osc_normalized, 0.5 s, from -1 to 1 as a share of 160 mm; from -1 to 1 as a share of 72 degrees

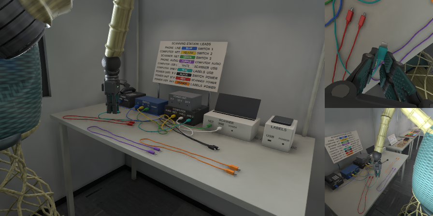R 533 33 887, 1 1 -100, -83 -55 -1, 16. Base. Camera -68 -806 1188, 73 62 -27, 66 -75 4

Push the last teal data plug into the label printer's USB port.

[0.325, -0.733, 0.066, -0.003, -0.002, 0.149, 1.00, 0.000, 0.000, 0.000]
